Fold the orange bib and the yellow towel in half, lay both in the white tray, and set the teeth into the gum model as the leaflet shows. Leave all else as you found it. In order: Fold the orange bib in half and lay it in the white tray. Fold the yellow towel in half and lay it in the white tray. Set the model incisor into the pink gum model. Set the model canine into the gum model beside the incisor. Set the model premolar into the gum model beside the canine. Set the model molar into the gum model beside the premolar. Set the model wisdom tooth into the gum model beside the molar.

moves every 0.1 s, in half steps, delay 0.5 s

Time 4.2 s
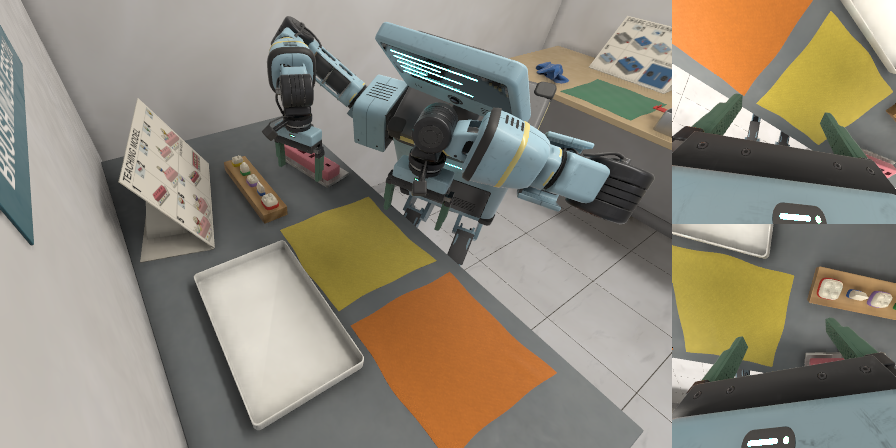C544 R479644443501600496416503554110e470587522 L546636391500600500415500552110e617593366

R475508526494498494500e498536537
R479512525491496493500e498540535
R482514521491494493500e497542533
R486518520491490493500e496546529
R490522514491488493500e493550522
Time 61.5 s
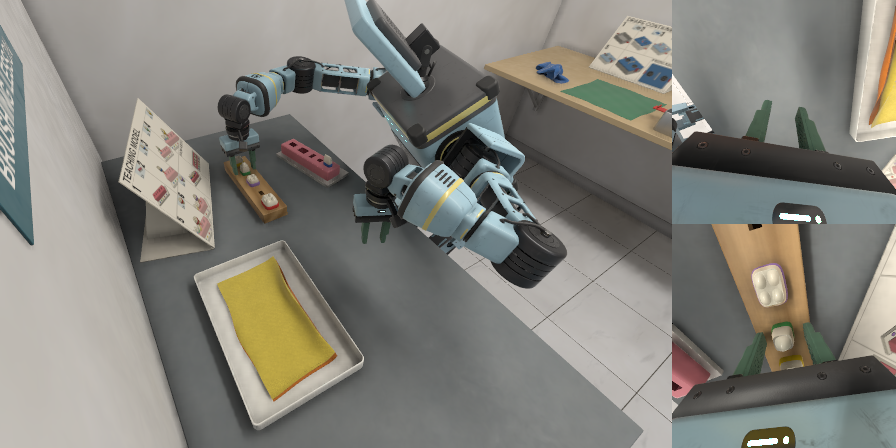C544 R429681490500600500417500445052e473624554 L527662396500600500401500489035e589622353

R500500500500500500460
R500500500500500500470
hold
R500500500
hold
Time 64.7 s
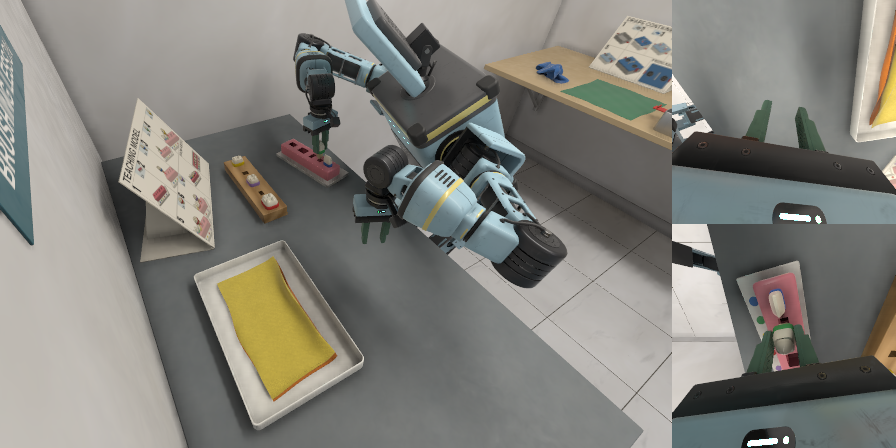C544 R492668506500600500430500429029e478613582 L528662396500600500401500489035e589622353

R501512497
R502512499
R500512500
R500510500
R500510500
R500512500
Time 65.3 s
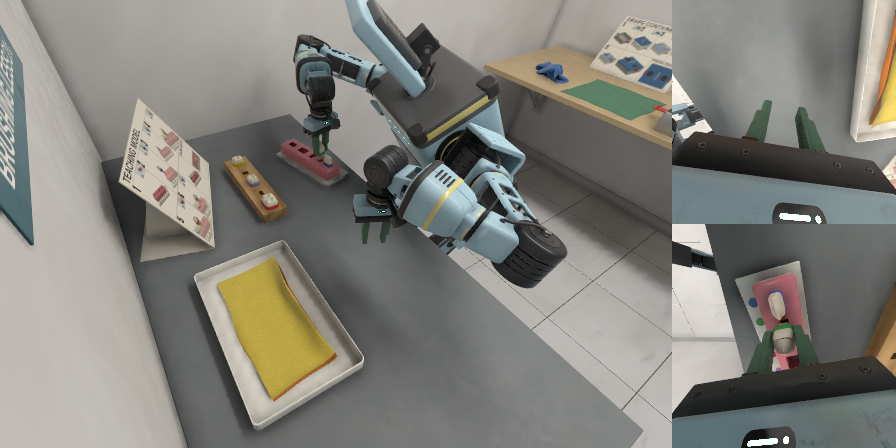C544 R492670506500600500430500429029e478615581 L527662396500600500401500489035e589622353

R500512500
R500512500
R500512500
R500512500
R500510500
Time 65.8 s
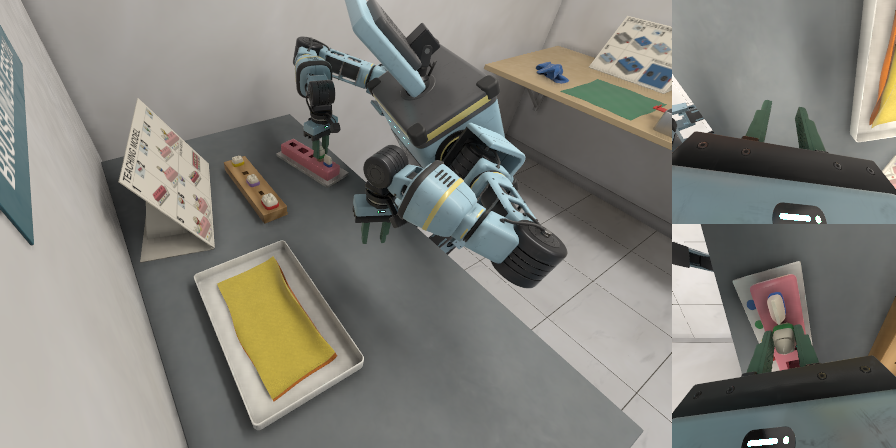C544 R492673506500600500430500428029e477616581 L527662396500600500401500489035e589622353

R500510500
R500512500
R500510500
hold
R500500500
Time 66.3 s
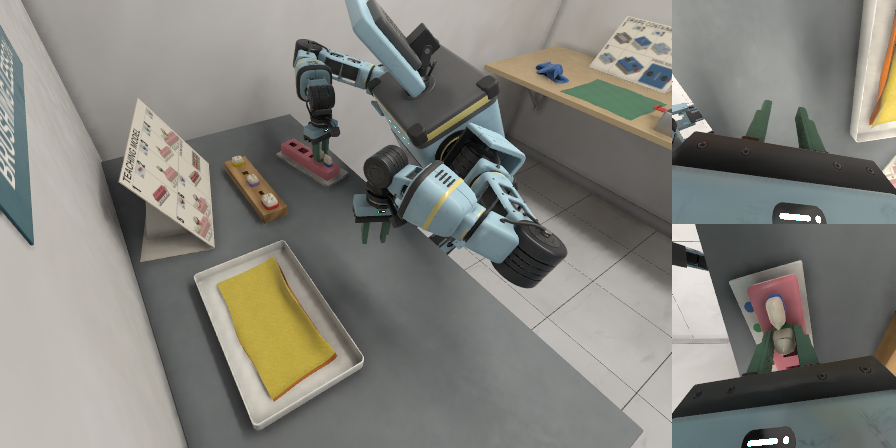C544 R492676506500600500430500428029e477618581 L527662396500600500401500489035e589622353

hold
hold
hold
hold
hold
R500500500500500500534
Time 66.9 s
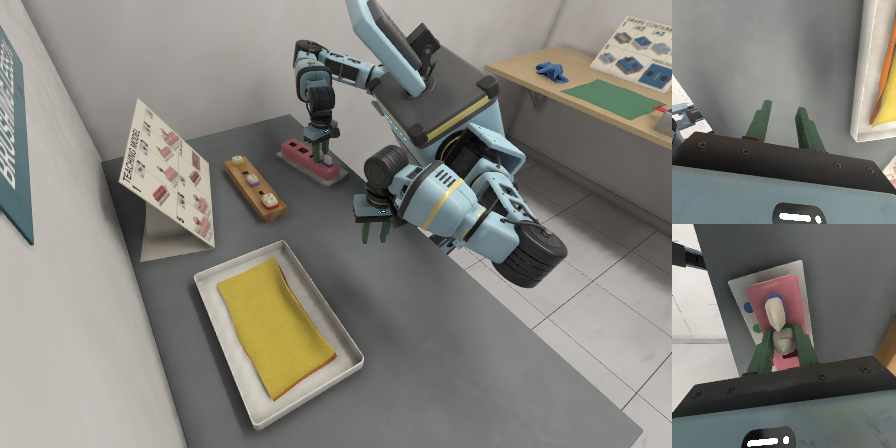C544 R492677506500600500430500428029e477618581 L527662396500600500401500489035e589622353

hold
hold
hold
hold
hold
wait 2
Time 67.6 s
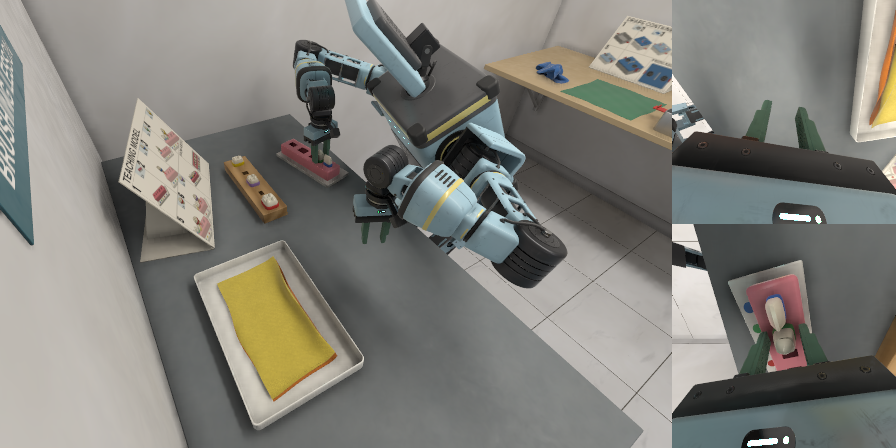C544 R492677506500600500430500428056e477618581 L527662396500600500401500489035e589622353

R500488500
R500468500
R496442499
R489422500
R468422499500502500500
R437442497500506500500e507476502
R412468498500508500500e503490503
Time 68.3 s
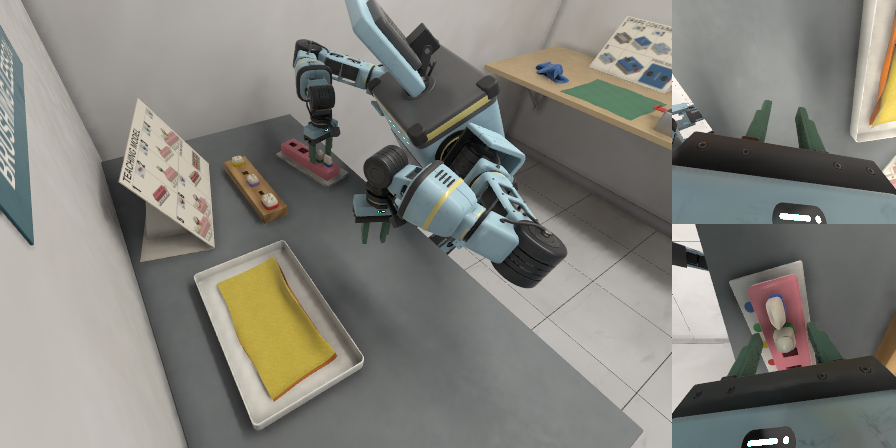C544 R492674506500600500430500428063e477617581 L527662396500600500401500489035e589622353

R399488498500508500500e498502494
R397500499500508500500e494510489
R397502497501510502500e491512482
R396502495501510502500e491508476
R396500495501508502500e491504469
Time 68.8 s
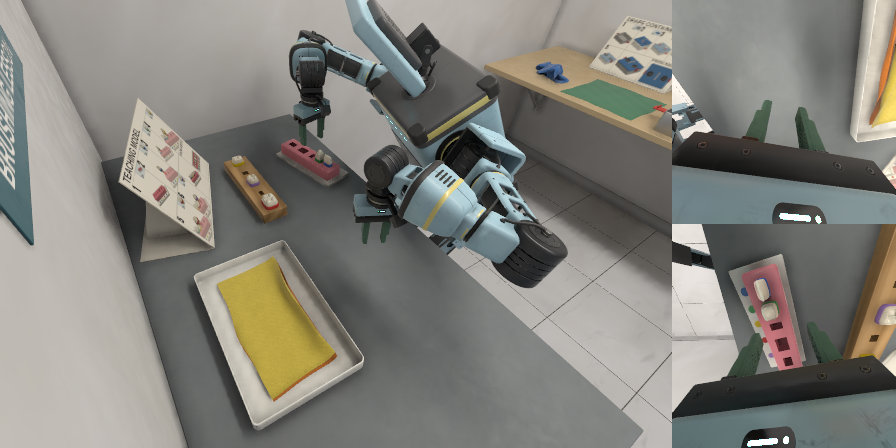C544 R480657505500600500428500431063e479610582 L528662396500600500401500489035e589622353

R395500497501508502500e492502465
R395502497501510502500
R397506497501510502500
R398510494499508503500
R411524496499508503500
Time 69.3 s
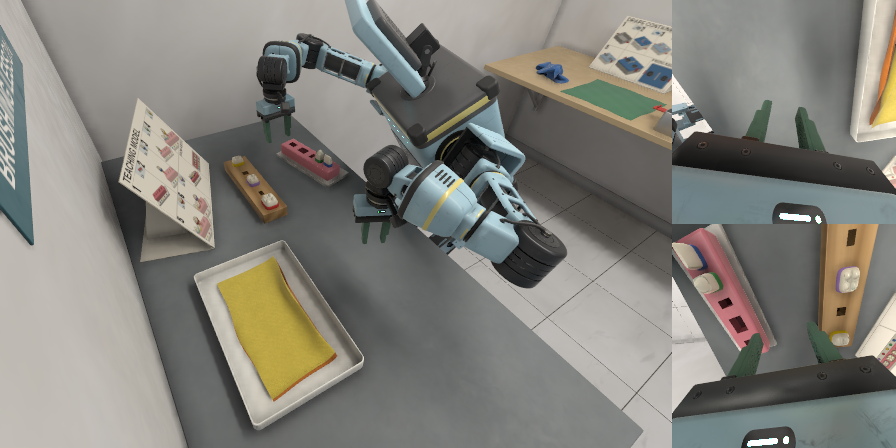C544 R452657504501600500422500437063e477613576 L527662396500600500401500489035e589622353

R437550497
R463562498501502502500e494526479
R485556499e496520495
R497536499
R500516500
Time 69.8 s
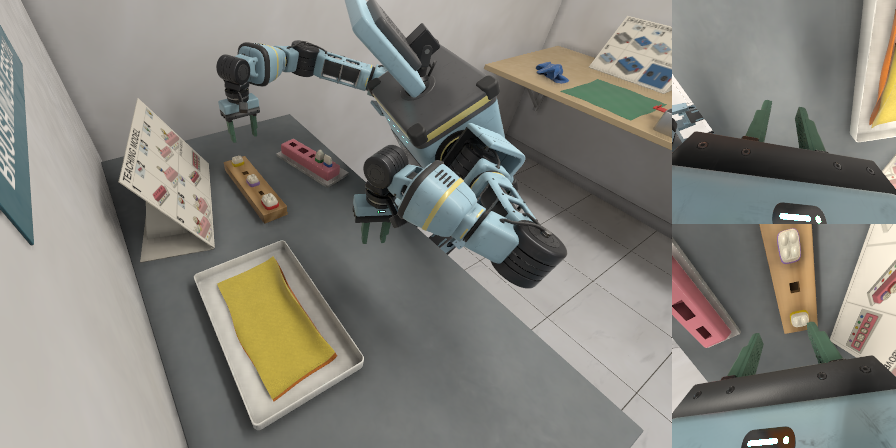C544 R426659503501600499417500444063e474616562 L527662396500600500401500489035e589622353

hold
hold
R500514500
R500530500
R500540500
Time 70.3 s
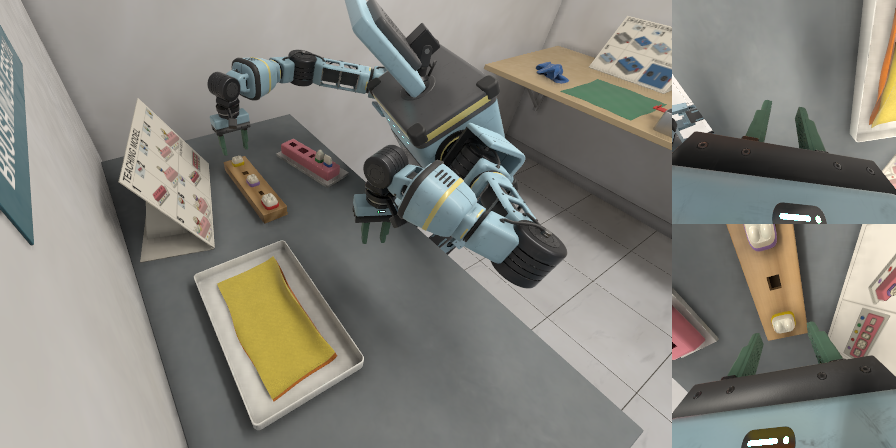C544 R421670503500600500417500445063e473620560 L527662396500600500401500489035e589622353

R499540498
R500536500502502499500
R500528500
R500516500
hold
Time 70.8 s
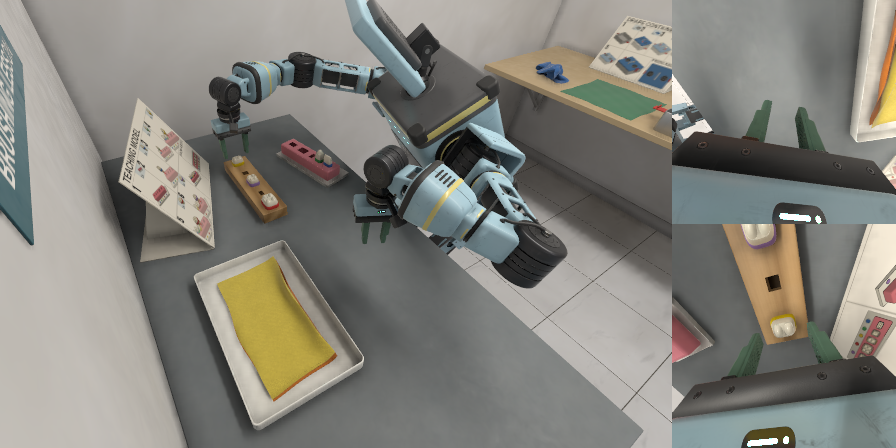C544 R421676503500600499417500445063e473623560 L527662396500600500401500489035e589622353

hold
hold
R500500500500500500460
R500500500500500500460
R500500500500500500460
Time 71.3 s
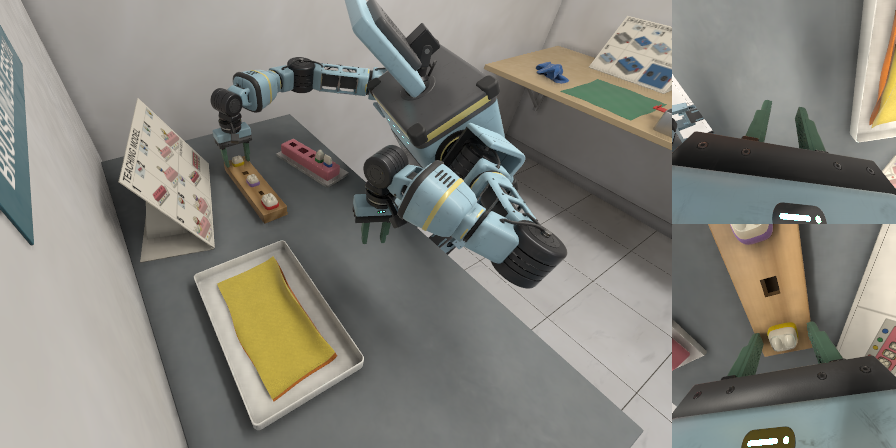C544 R421682503500600500416500445063e472626560 L527662396500600500401500489035e589622353

R500500500500500500460
hold
hold
hold
hold
R500476500
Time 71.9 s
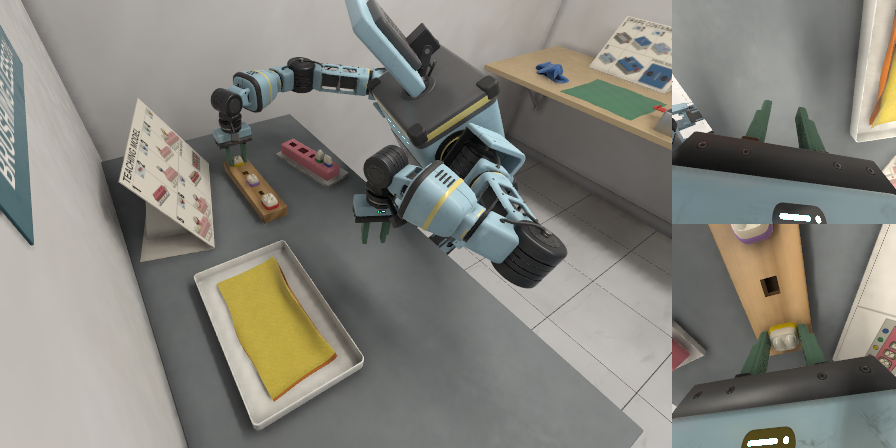C544 R421682503500600500416500445039e472626560 L527662396500600500401500489035e589622353

R500448500
R504420499e503456497
R511406500500498500500e509448501
R538412505500496500500
R567432510500494500500
R590460514500492500500
R604484516499490498500e512490570
R610500516499488498500e515490565
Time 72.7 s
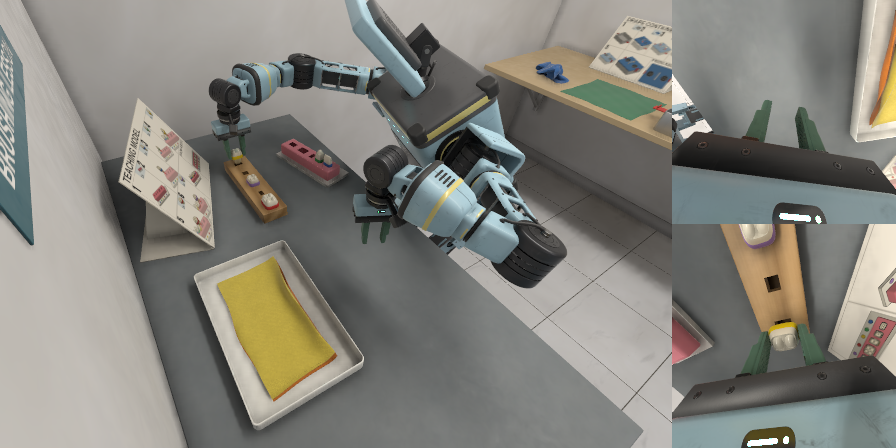C544 R421669503500600500416500445039e473618560 L527662396500600500401500489035e589622353

R611502513499488498500
R612504515501490497500
R610500516499490498500
R610502516499488498500e515492535
R609506514499488498500
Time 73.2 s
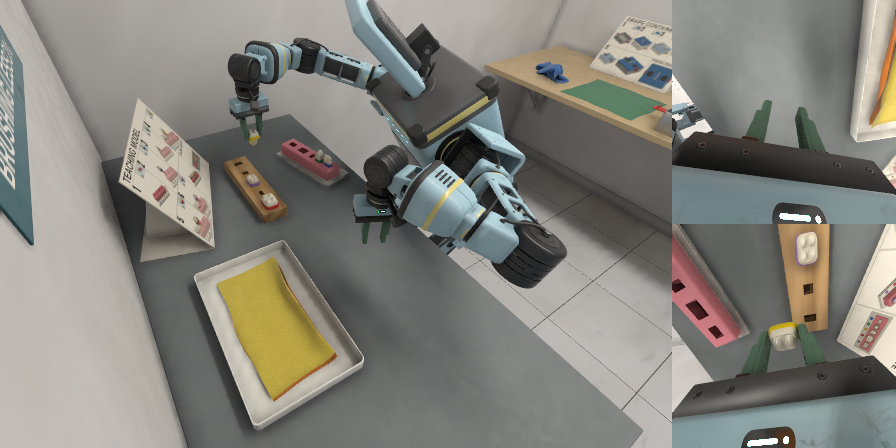C544 R442656506499600500421499439039e477613576 L527662396500600500401500489035e590622353

R596524512501490497500
R576544511501494497500
R543552506499496498500
R515548501
R502530499
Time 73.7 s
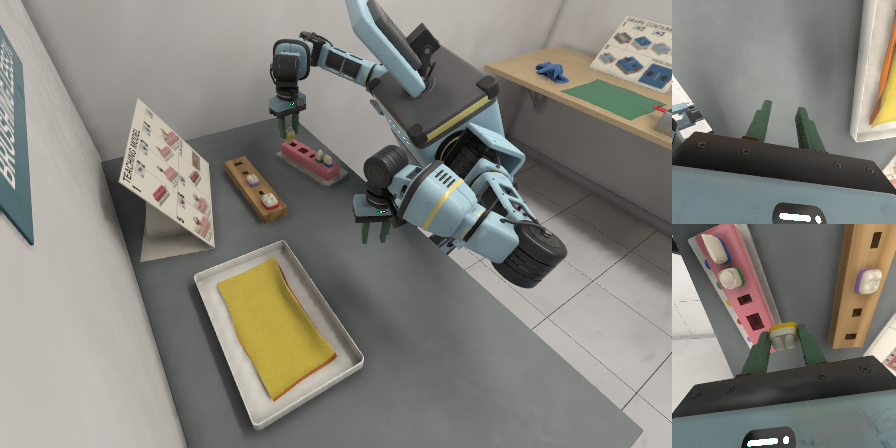C544 R472657511499600500428499431039e481612587 L527662396500600500401500489035e589622353

R500510500
hold
hold
hold
R500504500
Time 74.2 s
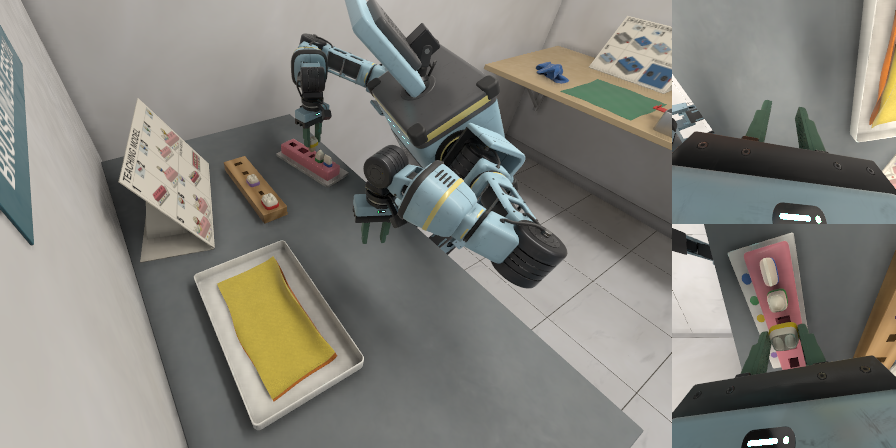C544 R485668512500600500431500428039e480617589 L527662396500600500401500489035e589622353

R503508501
R503512501
R501512502
R500512500e501498502
R500510500
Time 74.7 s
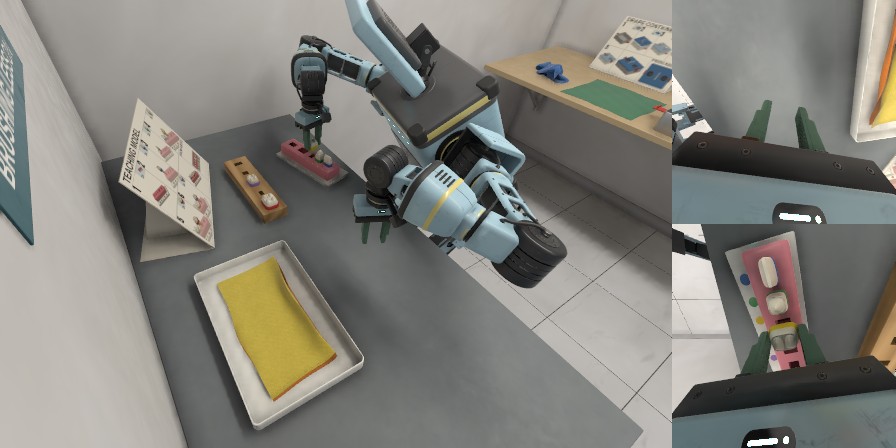C544 R485668512500600500431499428039e480617589 L527662396500600500401500489035e589622353

R500510500
R500512500
R500512500
R500512500
R500512500
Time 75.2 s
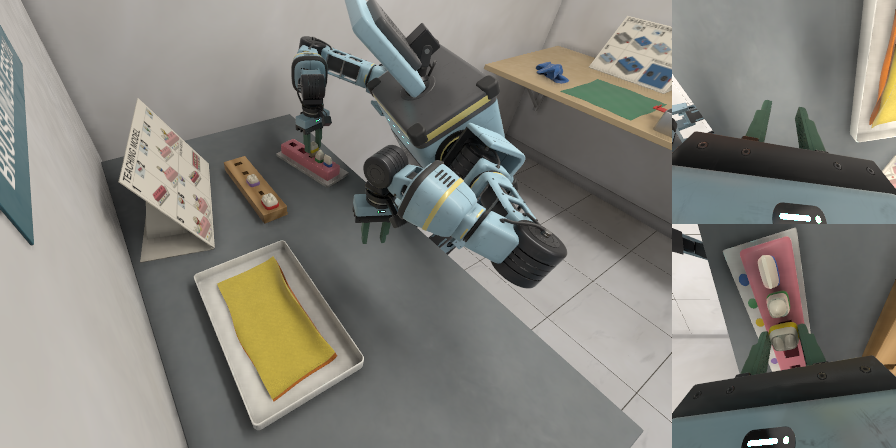C544 R486671513500600500431500428039e480618589 L527662396500600500401500489035e589622353

R500512500
R500510500
R500510500
R500512500
R500512500
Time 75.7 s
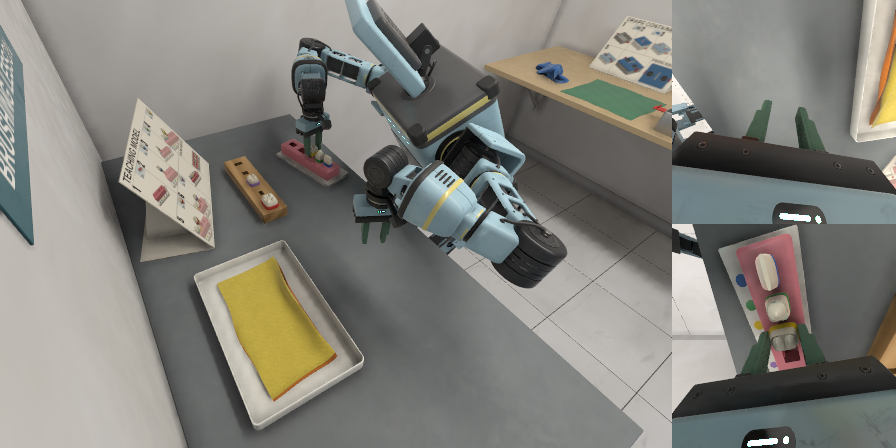C544 R486675513500600500431500428039e480619590 L527662396500600500401500489035e589622353

R500510500
hold
hold
R500500500
hold
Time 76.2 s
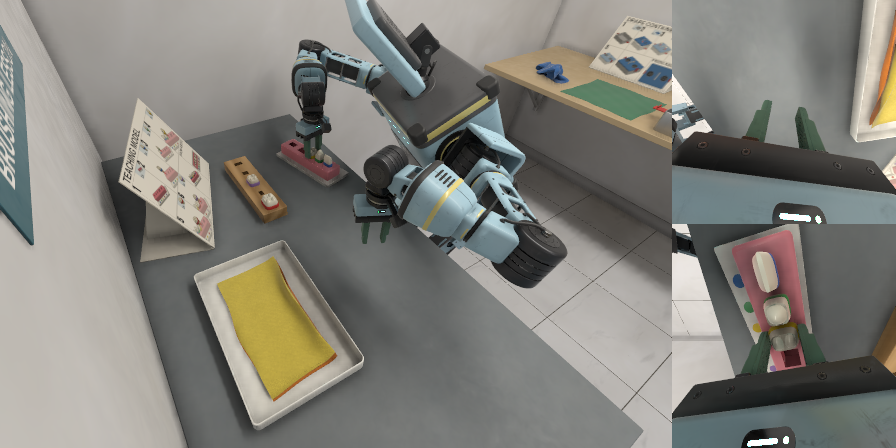C544 R486677513500600500431500428039e480621589 L528662396500600500401500489035e589622353

hold
hold
hold
hold
R500500500500500500528
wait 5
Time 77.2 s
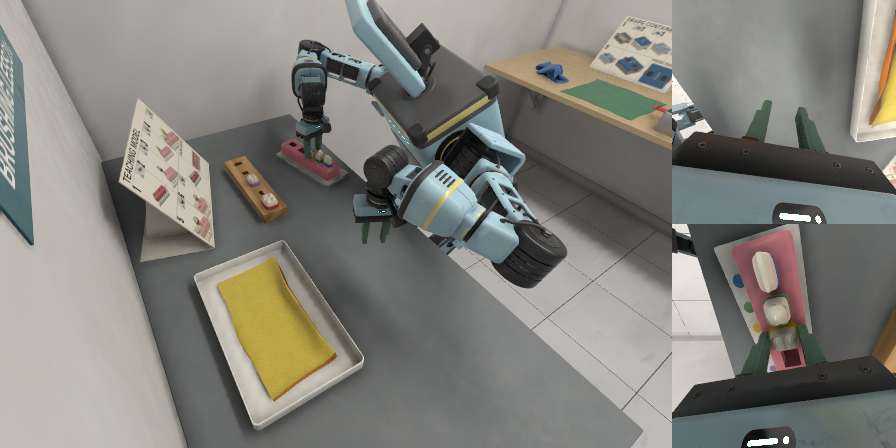C544 R486677513500600500431500428039e480621590 L527662396500600500401500489035e589622353

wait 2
R500488500
R500464500
R498436494
R493414486500502500500
R482420462500504500500
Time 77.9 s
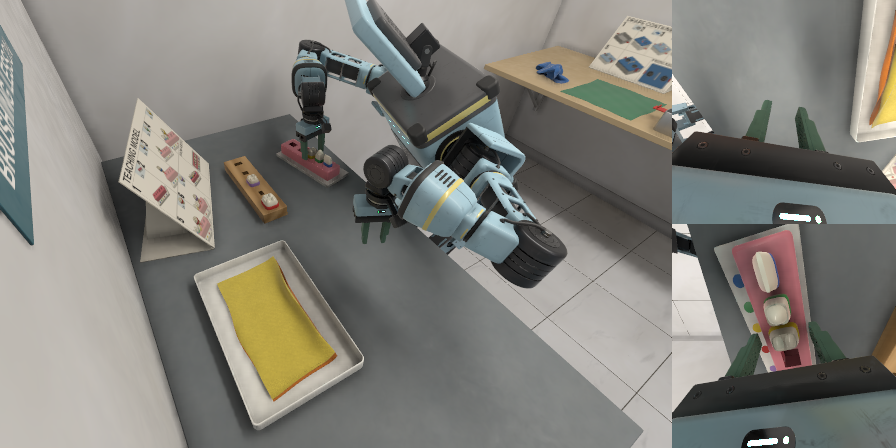C544 R486677513500600500431499428067e480621590 L527662396500600500401500489035e589622353

R466446429502508499500e484462427
R456474407502510499500e479474407
R451490401500510500500e482486402
R450500401500510500500e486496401
R450504401501510502500e492500401
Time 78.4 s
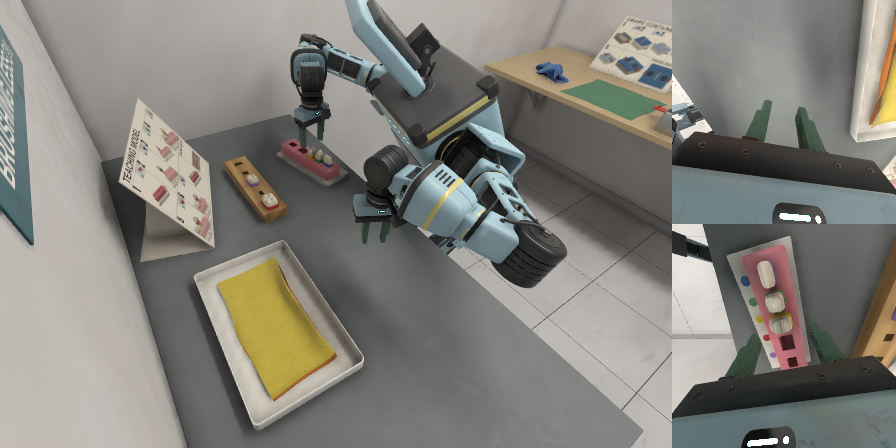C544 R484660509499600499430499429067e480613585 L528662396500600500401500489035e589622353

R449502399499510503500e498500394
R449502399498510501500e504504394
R449504399498510501500e512506392
R450508401501512502500
R455522412501510502500
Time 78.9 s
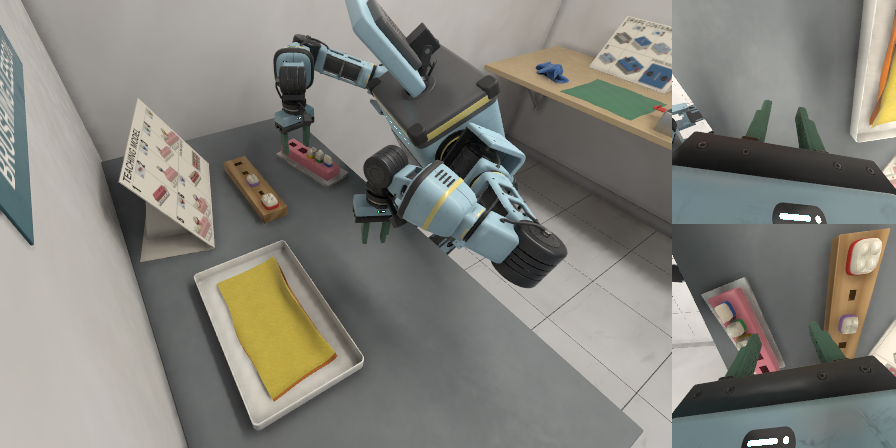C544 R471657483500600501423501436067e475609559 L527662396500600500401500489035e589622353

R467548431499506503500
R477562459499504503500
R488560485
R497542497
R500520500
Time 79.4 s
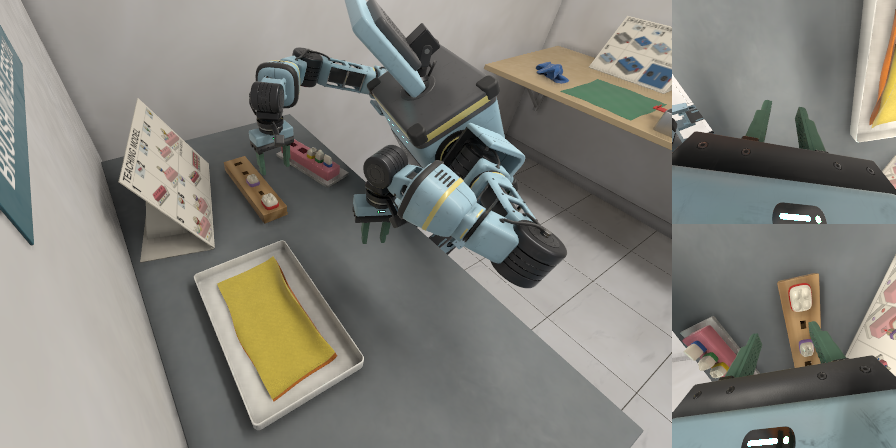C544 R458658457501600501418501443067e480612530 L527662396500600500401500489035e589622353

hold
hold
R498516501
R498530501e498506505
R500540500
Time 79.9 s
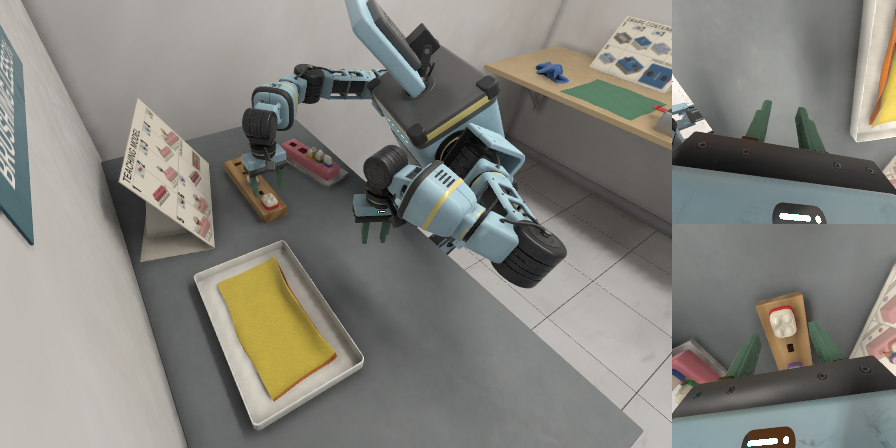C544 R455670451500600501417501445067e480619524 L527662396500600500401500489035e589622353

R500540500498500501500
R501538502
R501528502
R500516500
hold
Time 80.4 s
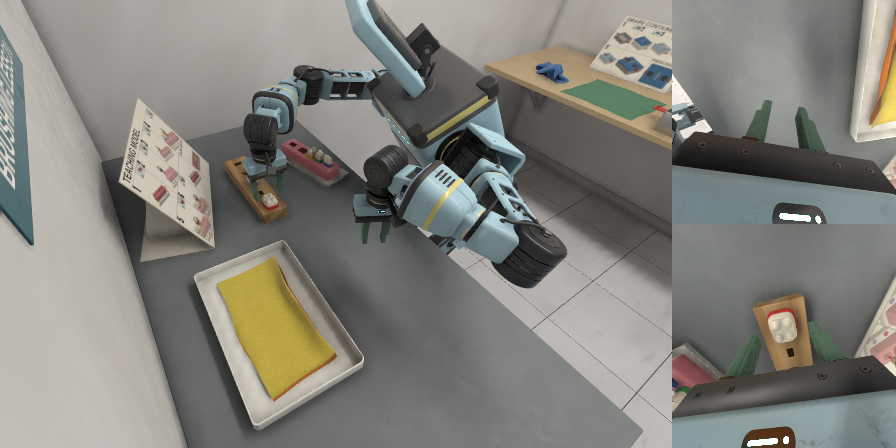C544 R455675451500600500417500445067e480621524 L527662396500600500401500489035e589622353

R500500500
hold
R500498500500500500460
R500498500500500500460
R500500500500500500460
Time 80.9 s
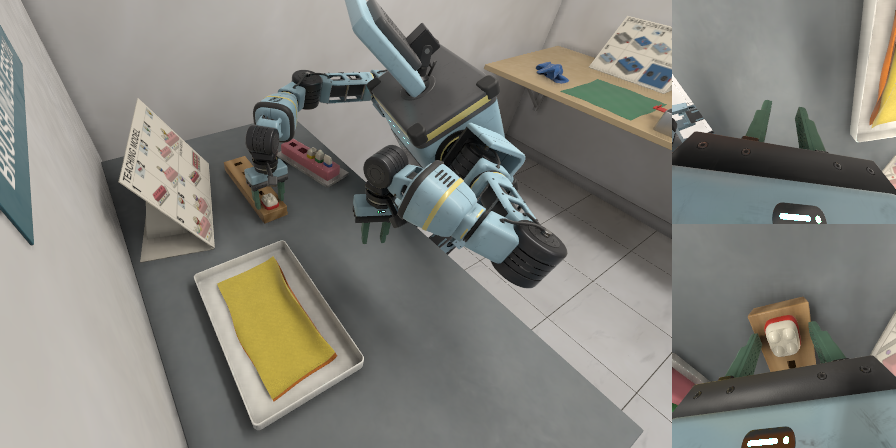C544 R455682452500600500417500445067e479624525 L527662396500600500401500489035e589622353

R500500500500500500460
R500500500500500500490
R500500500500500500490
R500500500500500500490
hold
hold
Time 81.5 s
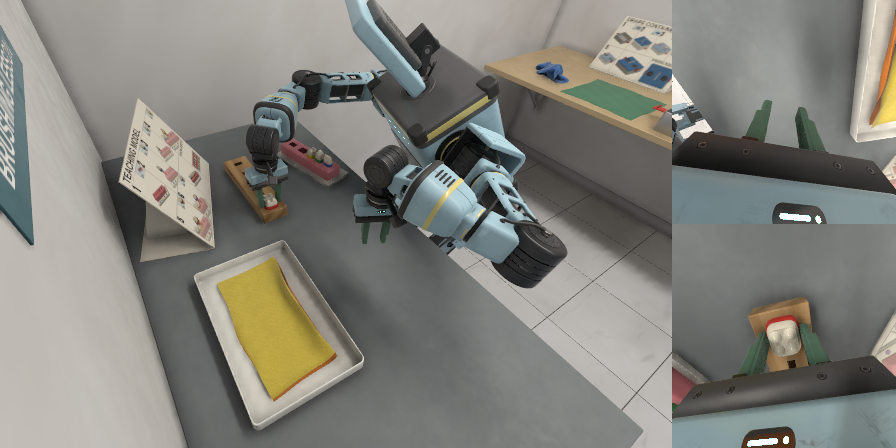C544 R455682452500600500417500445043e479624525 L527662396500600500401500489035e589622353

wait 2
R500478500
R500452500
R501424502
R503410508e508450504
R511412530500498500500
R518428557500496500500
R523456581500492500500
R528482594501490497500e480484605
R530498602501490497500e484492610
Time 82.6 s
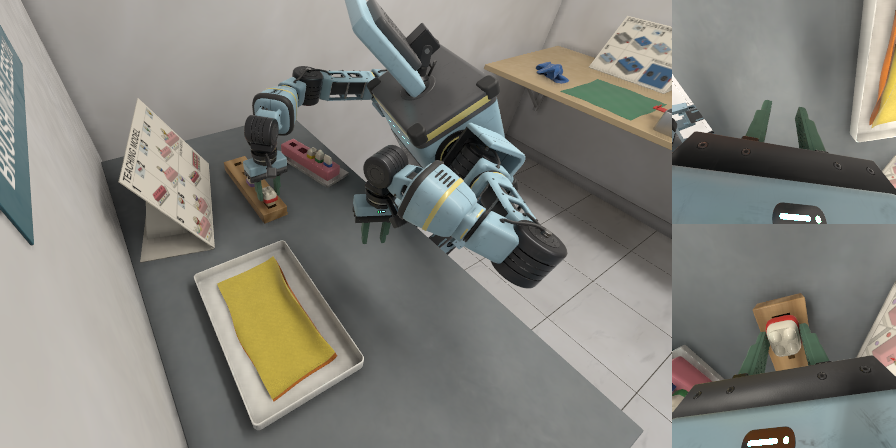C544 R455670452500600499417500445043e480617525 L527662396500600500401500489035e589622353

R533500603502492499500e490500608
R532502601502492499500e497504605
R532502601501490497500e505502602
R531502604501490497500e511506600
R531500604501490497500e518508602
